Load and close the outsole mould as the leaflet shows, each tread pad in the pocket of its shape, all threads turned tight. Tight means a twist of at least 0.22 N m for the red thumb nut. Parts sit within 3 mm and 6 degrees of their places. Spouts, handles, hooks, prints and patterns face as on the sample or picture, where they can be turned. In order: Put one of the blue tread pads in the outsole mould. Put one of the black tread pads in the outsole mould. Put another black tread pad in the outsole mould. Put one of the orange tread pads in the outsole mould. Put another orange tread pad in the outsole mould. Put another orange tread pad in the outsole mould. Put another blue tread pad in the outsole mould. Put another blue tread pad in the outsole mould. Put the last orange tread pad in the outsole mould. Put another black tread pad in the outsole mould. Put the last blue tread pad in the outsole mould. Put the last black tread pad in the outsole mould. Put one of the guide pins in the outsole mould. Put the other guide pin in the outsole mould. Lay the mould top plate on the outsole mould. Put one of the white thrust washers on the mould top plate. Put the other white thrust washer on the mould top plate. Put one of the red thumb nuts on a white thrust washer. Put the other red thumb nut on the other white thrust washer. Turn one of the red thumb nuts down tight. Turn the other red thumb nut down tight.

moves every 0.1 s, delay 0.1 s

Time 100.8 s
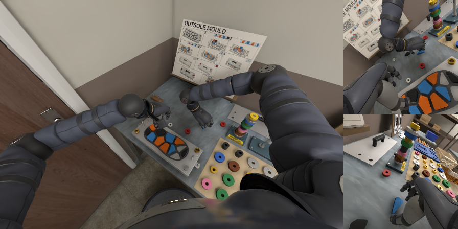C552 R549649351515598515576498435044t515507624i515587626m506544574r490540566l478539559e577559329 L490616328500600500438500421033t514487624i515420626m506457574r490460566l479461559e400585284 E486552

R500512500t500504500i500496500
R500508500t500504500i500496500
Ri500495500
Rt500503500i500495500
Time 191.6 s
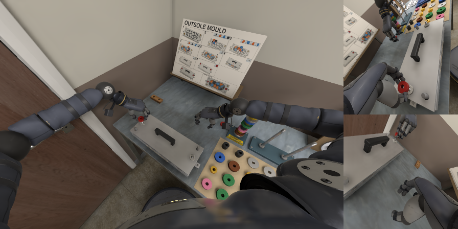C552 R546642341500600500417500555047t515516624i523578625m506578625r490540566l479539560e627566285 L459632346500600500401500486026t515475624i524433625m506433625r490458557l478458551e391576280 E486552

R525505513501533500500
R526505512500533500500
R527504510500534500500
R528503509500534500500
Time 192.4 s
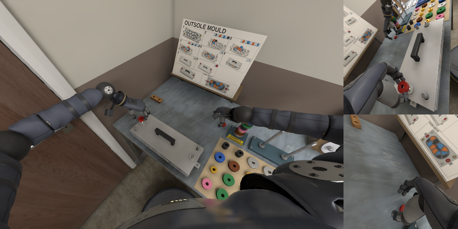C552 R570645350500600500501500600047t515516624i523578625m506578625r490540566l479539560e629565280 L459632346500600500401500486026t515475624i524433625m506433625r490458557l478458551e391576280 E486552

R522508502500522499500e499502503
R514511501500515499500
R507507501
R502503499500502500500
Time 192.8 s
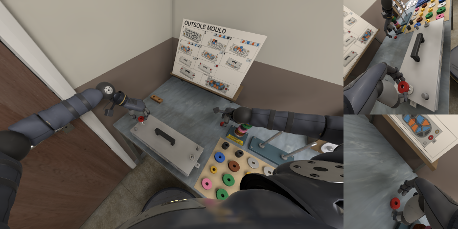C552 R580648351500600500534500594047t515516624i523578625m506578625r490540566l479539560e629567281 L459632346500600500401500486026t515475624i524433625m506433625r490458557l478458551e391576280 E486552

R500500499
hold
R500501500t500505500i500496500m500496500 L500501500
R500507500i500495500m500495500 L500504501498500500500
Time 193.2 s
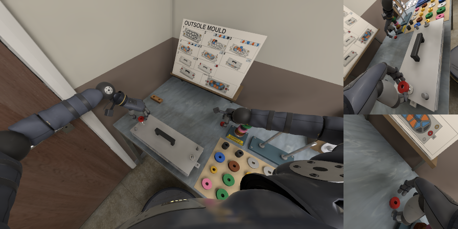C552 R580649351500600500536500593047t515516624i523578625m506578625r490540566l479539560e629567281 L459632346500600500401500486026t515475624i524433625m506433625r490458557l478458551e391576280 E486552

R500513500500499500500t500505500i500495500m500495500 L501507501496500499500t502492499i499506499r500499499l500500499
R500512500t500504500i500495500m500495500 L501508501
R499508500t500504500i500495500m500495500 L500507500
Rt500504500i500495500m500495500 L499507500
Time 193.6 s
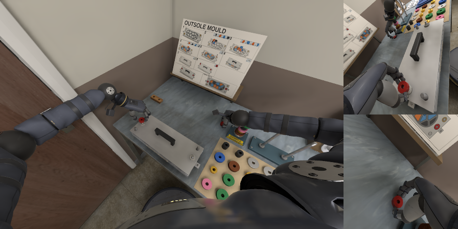C552 R580654351500600500535500594035t515522624i523571625m506571625r490540566l479539560e628569281 L459635346501600497401500486026t516475624i524433626m506434625r490457556l478458551e393577281 E486552

R500501499t500504500i500495500m500495500 L499507499
Rt500504500i500495500m500495500 L500505499
Rt499500500i500497500m500499500
Rt500505499m500499499
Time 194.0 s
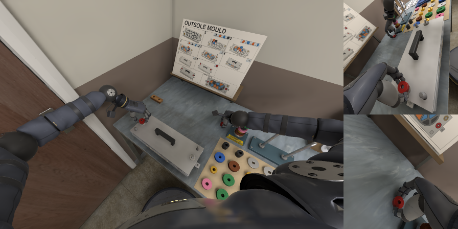C552 R580654351500600501535499594028t515524625i524566626m506567626r490540566l479539560e628569282 L459637346501600497401501486026t516475624i524433626m506434625r490457556l478458551e393579281 E486552

Rt500510498i500497499m500497499r500500497l501500497
R500498500m500496499
R499488499500498500500t501511498i499495499m500495499r500500497
R496478496500495500500t501510498m500494498r500500497l501500497
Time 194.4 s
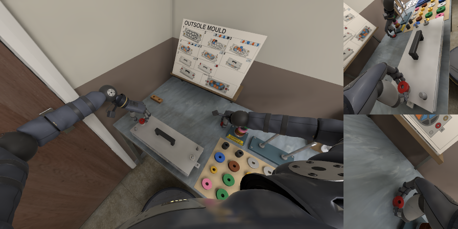C552 R580653351500600500535500594027t515525624i524566626m506567626r490540563l479539557e628569282 L459637346501600497401501486026t516475624i524433626m506434625r490457556l478458551e393579281 E486552

R489479489500486500500
R482486483500476500500r500500497
R479492479500471500500r500500497l500500498
R477494477500470500500
